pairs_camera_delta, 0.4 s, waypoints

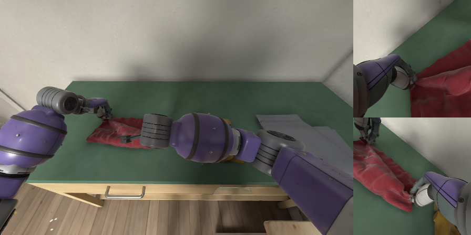R -63 81 517, 0 66 75, -2 -75 66, 0, tips 13 50 120, 22 57 125, 4 54 124, -12 50 121. L -309 3 589, 0 66 75, -9 75 -66, 0, tips 15 -53 119, 24 -53 124, 5 -58 125, -13 -53 122. Base. Head 0 49. Camera 604, 0 -66 -75

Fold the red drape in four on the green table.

R: position x=+0 y=-1 z=+1 rotation rx=-0.5 ry=+0.7 rz=+0.0 grip=+7 thumb thumb_x=+2 thumb_y=-15 thumb_z=+4 index index_x=+0 index_y=+2 index_z=+0 middle middle_x=+0 middle_y=+5 middle_z=+1 ring ring_x=+0 ring_y=+8 ring_z=+0 | L: position x=+0 y=+0 z=+0 thumb thumb_x=+4 thumb_y=-14 thumb_z=-8 index index_x=-4 index_y=+12 index_z=-5 middle middle_x=+0 middle_y=+8 middle_z=-4 | base forward=+0 left=+0 turn_left=+0.0
